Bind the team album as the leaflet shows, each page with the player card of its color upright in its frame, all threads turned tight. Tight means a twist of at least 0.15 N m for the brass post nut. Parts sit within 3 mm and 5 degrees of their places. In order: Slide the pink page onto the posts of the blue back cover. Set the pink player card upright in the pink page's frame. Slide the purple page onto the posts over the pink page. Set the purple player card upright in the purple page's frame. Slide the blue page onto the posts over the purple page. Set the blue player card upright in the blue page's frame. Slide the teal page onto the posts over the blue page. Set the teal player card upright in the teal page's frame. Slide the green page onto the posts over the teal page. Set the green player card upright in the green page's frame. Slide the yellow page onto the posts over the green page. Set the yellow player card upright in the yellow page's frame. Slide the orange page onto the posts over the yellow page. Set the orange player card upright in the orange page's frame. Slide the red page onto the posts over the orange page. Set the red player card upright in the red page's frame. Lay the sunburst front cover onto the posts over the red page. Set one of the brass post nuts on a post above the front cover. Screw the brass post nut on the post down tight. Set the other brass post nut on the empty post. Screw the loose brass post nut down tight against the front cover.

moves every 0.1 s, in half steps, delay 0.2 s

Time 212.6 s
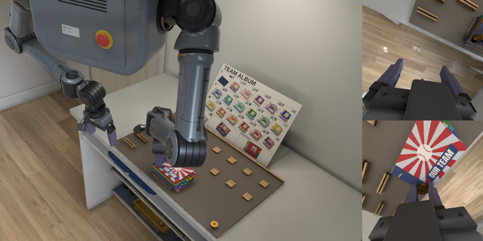C537 R503746513500600500497500400042e521656434 L451722516510598514583500444094e374647559

hold
hold
R500478500
R501458497500496500500
R509460490500484500500
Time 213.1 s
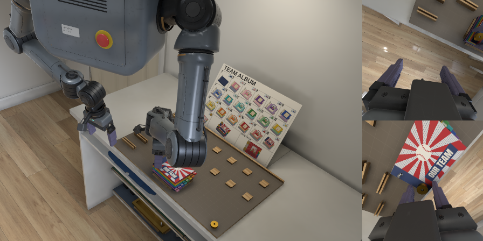C537 R503746513500600500496500400046e522656433 L451722516510598514583500444094e374647559

R519474477500468500500
R534492456498442501500
R547506439500418500500e532458444
R558510428500402500500e546450443
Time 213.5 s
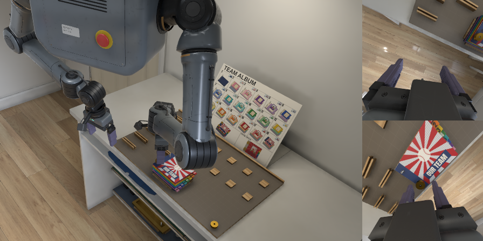C537 R506738510500600500515500401046e529652427 L451722516510598514583500444094e374647559

R564512423500394500500
R564514421500390500500
R561512420500390500500
R564512421498390501500
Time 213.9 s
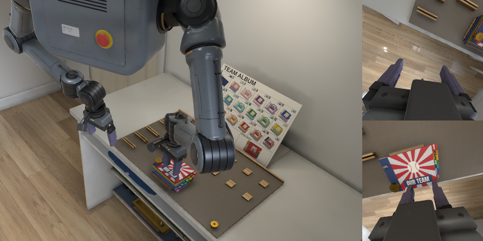C537 R519741494500600500579500439046e544640417 L451722516510598514583500444094e374647559

R563512419498390501500
R564512421500392500500
R563514419500390500500
R564514421498390501500
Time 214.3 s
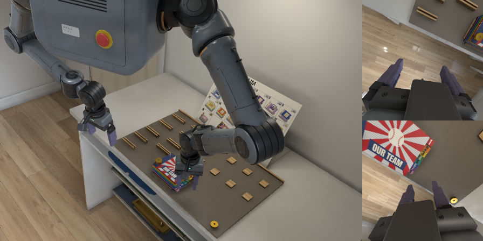C537 R533743476500600500598500520046e571625420 L451722516510598514583500444094e374647559

R564512421498392501500
R558510430500402500500
R547510440500416500500
R533506457500438500500
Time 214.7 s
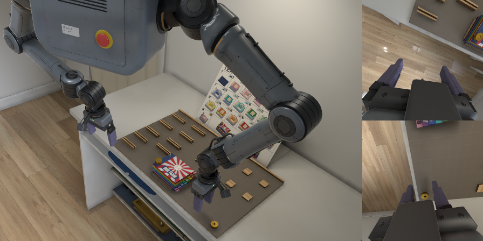C537 R547746458500600500552500585046e584614426 L451722516510598514583500444094e374647559

R520504475500462500500
R508502488500484500500
R503500497500496500500
R500500500
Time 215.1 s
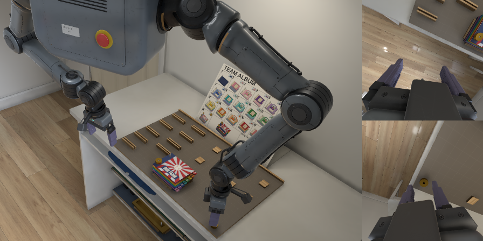C537 R554748450500600500514500599046e587611428 L451722516510598514583500444094e374647559

hold
hold
hold
R503510503
R505522507500498500500
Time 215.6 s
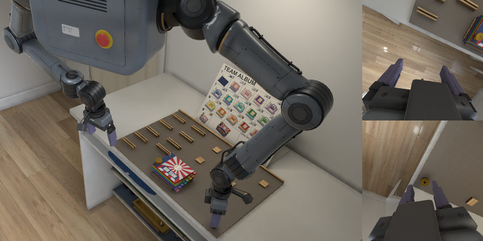C537 R554748450500600500513500599046e587611428 L451722516510598514583500444094e374647559

R505532507502498499500
R503538503502498499460
R503534501500498500460
R501526502500500500460
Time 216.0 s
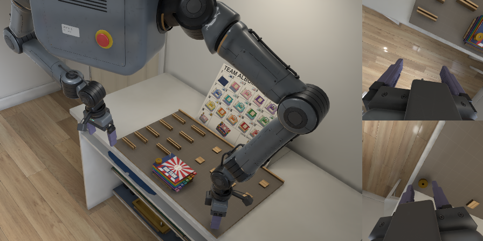C537 R555753451500600500512500599046e584617427 L451722516510598514583500444094e374647559

R500514500
hold
R502500499500500500468
hold
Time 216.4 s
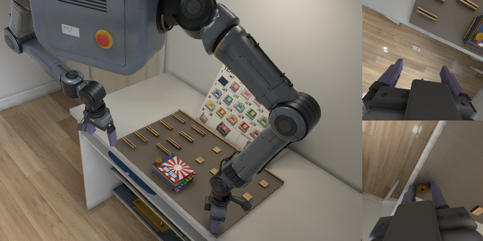C537 R555758451500600501512499599026e582620427 L451722516510598514583500444094e374647559

hold
hold
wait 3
R500484500
R500464500
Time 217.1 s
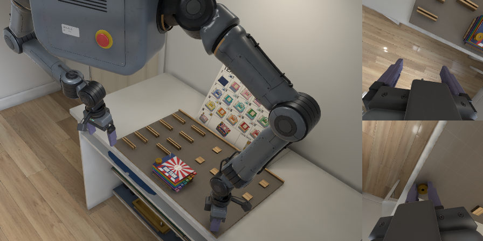C537 R555758451500600501512499599025e582619427 L451722516510598514583500444094e374647559

R501438502500498500500
R498420505500494500500
R491426516500480500500
R483446533500460500500
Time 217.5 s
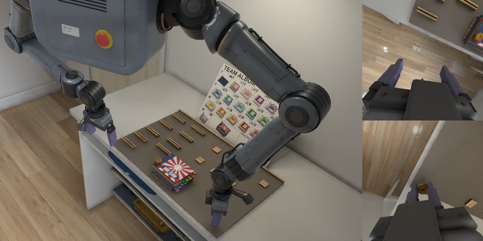C537 R555745452500600500510500600025e589609429 L451722516510598514583500444094e374647559

R471472552500436500500
R463492569500414500500
R458500579498402501500
R456500584500396500500
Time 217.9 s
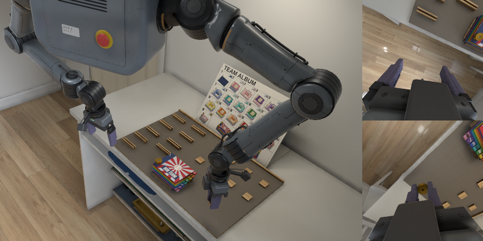C537 R549738462500600500464500593025e591608432 L451722516510598514583500444094e374647559

R456500586500394500500
R456500584500394500500
R455500587500394500500
R456500584500394500500
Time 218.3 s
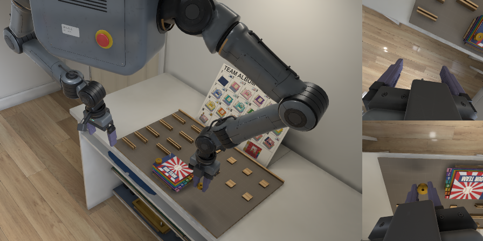C537 R540738481500600500408500538025e588621437 L451722516510598514583500444094e374647559

R456500584500394500500
R456500584500394500500
R456500584500396500500
R456498584500396500500e470558583
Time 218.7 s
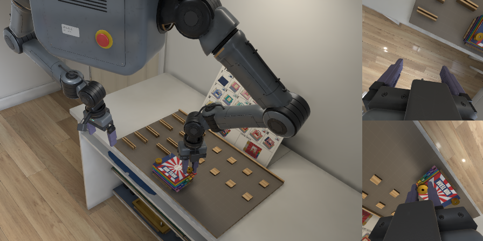C537 R530738500500600501409500459025e583635450 L451722516510598514583500444094e374647559

R459498581499398498500e467552586
R462500573497408499500
R470500559498428501500
R479504540500448500500
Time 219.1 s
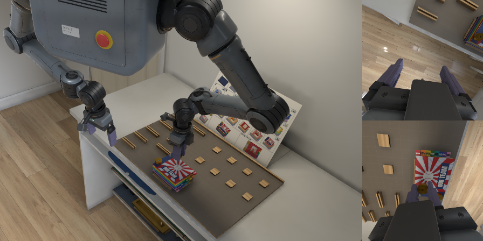C537 R520738518500600500463500407025e577646469 L451722516510598514583500444094e374647559

R488512520500470500500
R497518508
R501514502500498500500
hold
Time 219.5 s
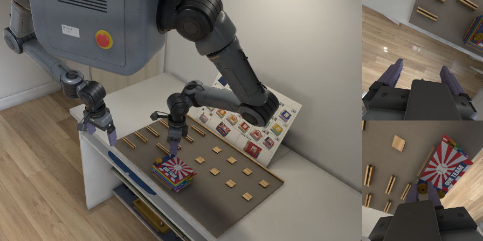C537 R517740524500600500488500401025e575648477 L451722516510598514583500444094e374647559

R500500500
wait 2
R496502500
R491504499
R489506500
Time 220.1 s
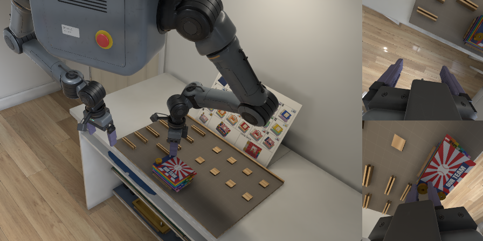C537 R517741524500600500489500401025e574648477 L451722516510598514583500444094e374647559

R489506500501500502500
R489506500
R491506499e497500510
R496508501e501498514
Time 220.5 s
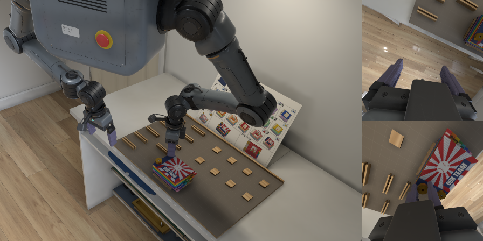C537 R515742524500600500489500401025e573649477 L451722516510598514583500444094e374647559

R501510502e503496514
R500512500e503496512
R500510500e503496512
R500506500e501498508
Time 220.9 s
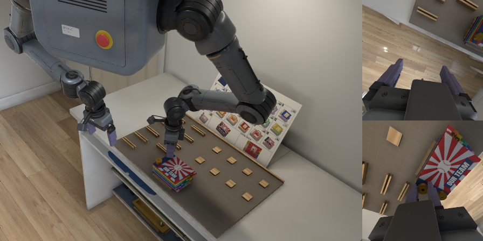C537 R515744524500600500489500401025e574648480 L451722516510598514583500444094e374647559

Re500498504
hold
hold
R502500499500528500500
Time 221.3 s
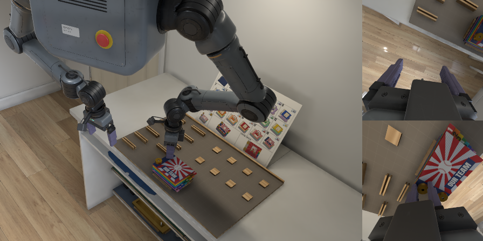C537 R514745524500600500489500401025e574648481 L451722516510598514583500444094e374647559

R503500501502560499500
R503500501501584497500
R503500501500600500500e473522453
R503500501500608500500
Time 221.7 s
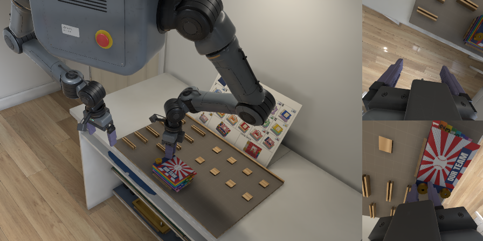C537 R515745524500600500451500413025e572650476 L451722516510598514583500444094e374647559

R500500500500610500500
R500500500500610500500e456520444
R501500502500610500500
R501500502500610500500
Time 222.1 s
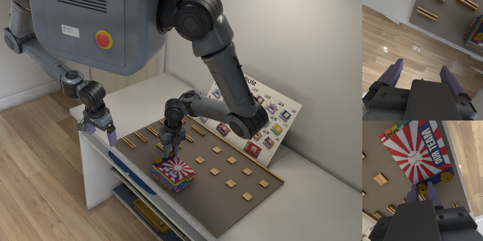C537 R514745524500600500402500478025e564655464 L451722516510598514583500444094e374647559

R501500502500608500500e444514445
R501500502500608500500
R501500502500608500500
R501500502500608500500
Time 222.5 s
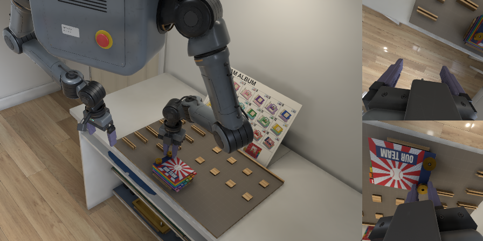C537 R514745524500600500419500558025e552658453 L451722516510598514583500444094e374647559

R501500502500610500500
R501500502500610500500e443502464
R501500502500608500500
R501500502500608500500
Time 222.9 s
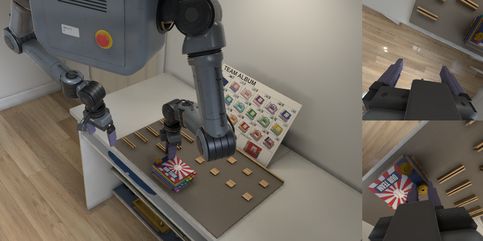C537 R514745524500600500490500599025e539659444 L451722516510598514583500444094e374647559

R501500502500608500500
R501500502500608500500
R501500502502608499500
R501500502502608499500
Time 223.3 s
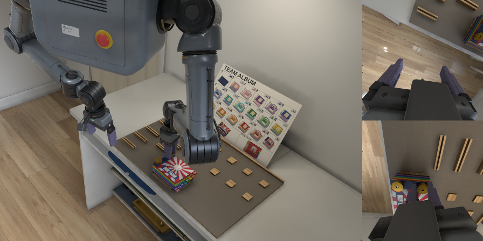C537 R514745524500600500567500574025e529659440 L451722516510598514583500444094e374647559

R503500503500608500500e441502502
R503500503500608500500
R503500503502608499500
R503500503502608499500
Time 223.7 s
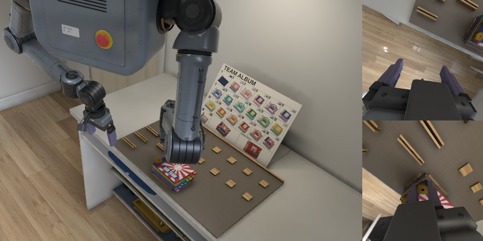C537 R514745524500600500600500500025e517659440 L451722516510598514583500444094e374647559

R503500503502608499500
R503500501502608499500
R503500501500608500500
R503500501500610500500e450492522
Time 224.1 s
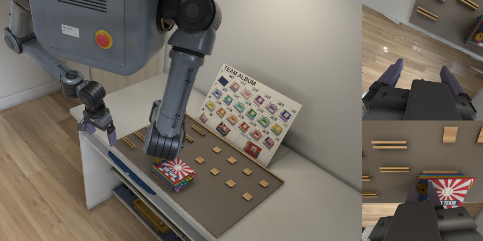C537 R514745524500600500567500426025e502658444 L451722516510598514583500444094e374647559

R503502501502610499511e488496503
R503502501502608499500e501500497
R502500499500604500500e498500501
R502500499500590500500e496500501
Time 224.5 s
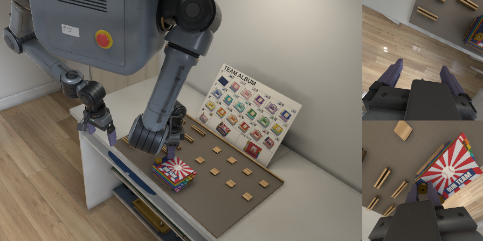C537 R514745524500600500489500401025e496657447 L451722516510598514583500444094e374647559

R500502500500564500500e504500499
R499500503502510499500
R499500503502454499500
R500500500500416500500e569510473
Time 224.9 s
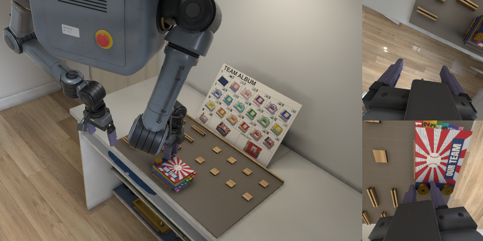C537 R515745524500600500448500414036e497657446 L451722516510598514583500444094e374647559

R501500502500396500500
R503498501500388500500
R498498501500386500500
R497500499500388500500
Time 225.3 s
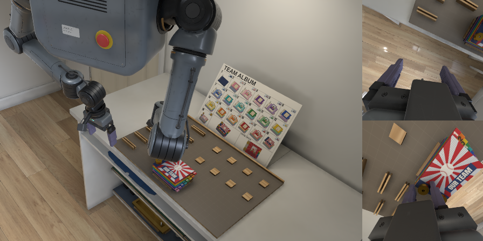C537 R515745524500600500519500402036e513659441 L451722516510598514583500444094e374647559

R500500500500390500500
R501500502498388501500
R500500500498388501500
R498500501501390502500
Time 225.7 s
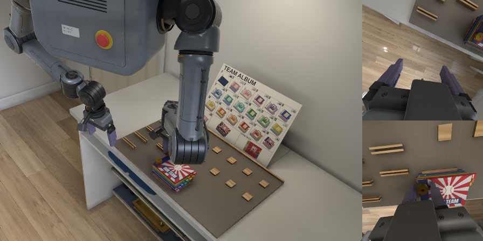C537 R515745524501600500587499451036e526659440 L451722516510598514583500444094e374647559

R498500501501390502500
R500500500500388500500
R500500500500388500500
R500500500498390501500
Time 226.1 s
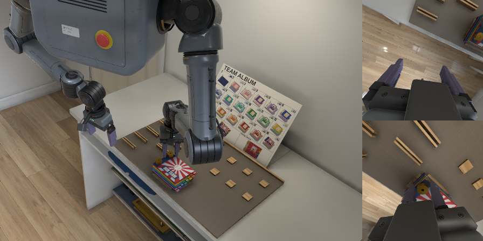C537 R515745524501600501594499534036e537659442 L451722516510598514583500444094e374647559

R500500500498390501500
R498500501500388500500
R500500500500388500500
R500500500498390501500
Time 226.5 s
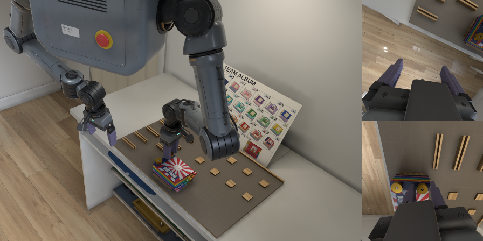C537 R514745524500600501535499594036e549658450 L451722516510598514583500444094e374647559

R498500501498390501500
R498500501500390500500
R502502499500390500500
R500502500498388501500
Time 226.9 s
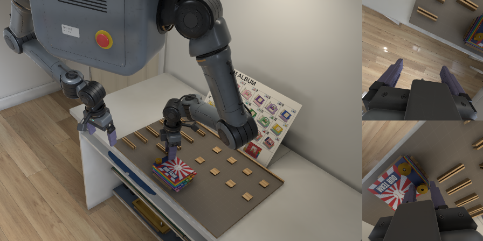C537 R514745524501600501452500588036e562655462 L451722516510598514583500444094e374647559

R500500500498388501500
R500498500500390500500
R500500500500388500500
R498500501500388500500
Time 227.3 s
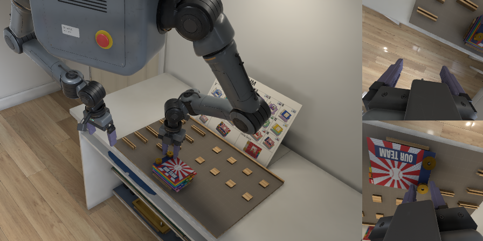C537 R515745524500600500402500521036e571651475 L451722516510598514583500444094e374647559

R500500500500390500500
R500500500498388501500e516480545
R498500501498388501500
R498500501500388500500
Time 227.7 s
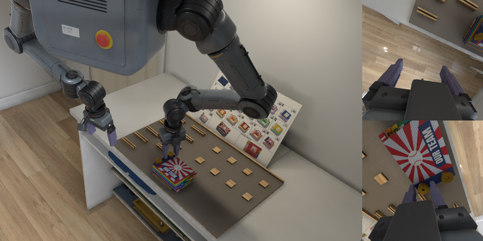C537 R515746524500600500420500439036e576646486 L451722516510598514583500444094e374647559

R500500500500392500463
R500500500500406500500
R500498500500428500500
R500500500500460500500
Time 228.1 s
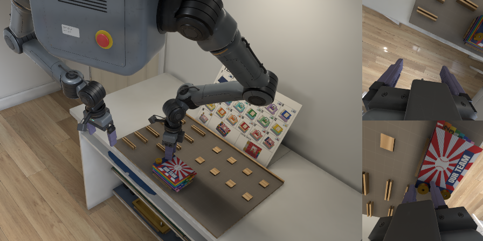C537 R515746524500600501488501401036e578641496 L451722516510598514583500444094e374647559

hold
hold
hold
hold
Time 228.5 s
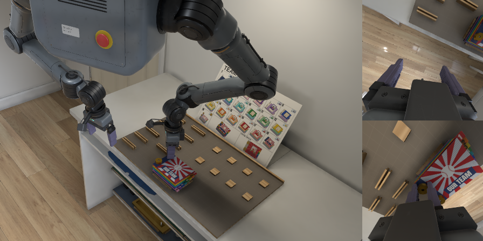C537 R515745524500600501506500400024e578640499 L451722516510598514583500444094e374647559

R501500502500530500500
R501500502500562500500
R499500503500586500500
R499500503500604500500
R501500502500610500500e485526446
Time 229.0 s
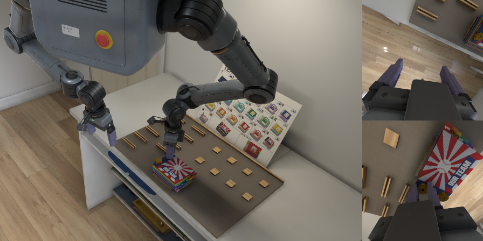C537 R515745524500600500466500406024e578642494 L451722516510598514583500444094e374647559

R501500502501612502500
R501500502501612502500
R501500502500612500500
R501500502500614500500
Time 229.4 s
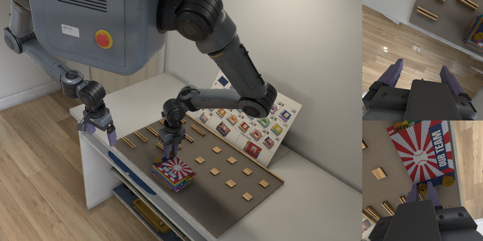C537 R514745524500600500407500464024e574647482 L451722516510598514583500444094e374647559

R501500502500612500500
R501500502500612500500
R501500502502612499500e462522442
R503500501502612499500
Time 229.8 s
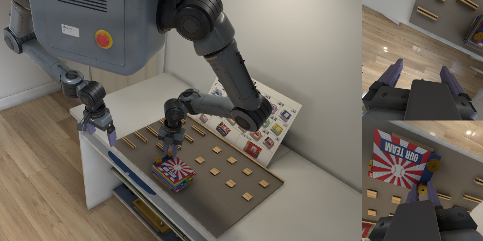C537 R514746524500600500412500548024e568652471 L451722516510598514583500444094e374647559

R503500501500612500500
R503500501500612500500
R503500501502612499500
R503500501502612499500
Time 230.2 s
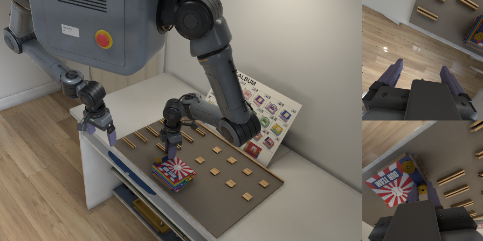C537 R514746524500600500479500598024e558657459 L451722516510598514583500444094e374647559

R503500501500612500500
R503500501501612502500
R503500501502612499500
R503500501502612499500
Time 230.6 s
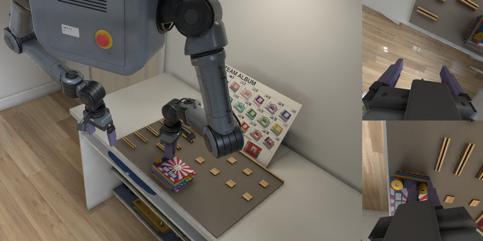C537 R514746524500600500561500579024e545659448 L451722516510598514583500444094e374647559

R503500501500610500500
R502500499500612500500
R502500499500612500500
R502500499500610500500
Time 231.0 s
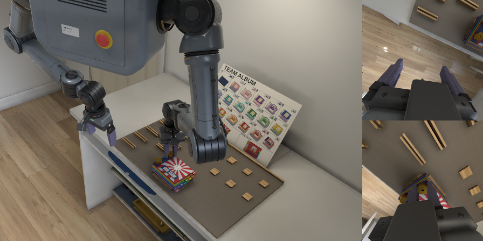C537 R514746524500600500600500505024e533659442 L451722516510598514583500444094e374647559

R502500499500610500500
R502500499500610500500
R502500499502612499500
R501500502502612499500
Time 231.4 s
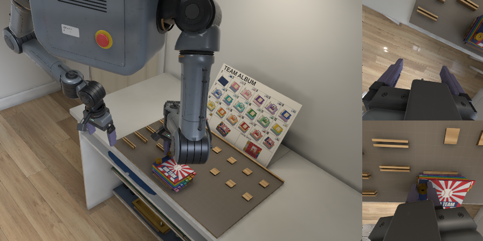C537 R514746524500600500569500428024e522659440 L451722516510598514583500444094e374647559

R501500502500610500512
R501500502503610501500
R501500502503608501500
R501500502500592500500
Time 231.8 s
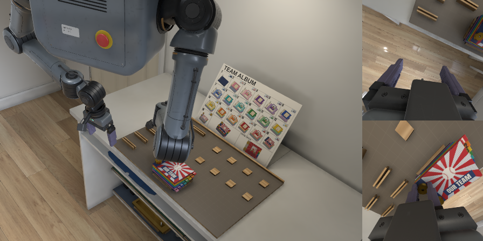C537 R514746524500600500490500400024e508658442 L451722516510598514583500444094e374647559

R500500500500566500500
R498500501500510500500
R500500500500454500500
R503500501502416499500
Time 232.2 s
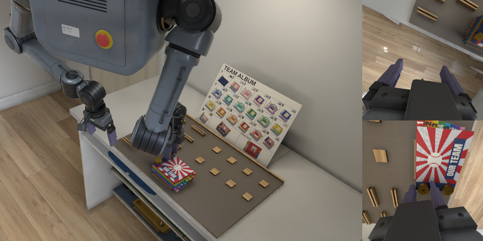C537 R514746524500600500448500414036e498657446 L451722516510598514583500444094e374647559

R501500502500396500500
R498500501500388500500
R500498500500386500500
R499500498500388500500
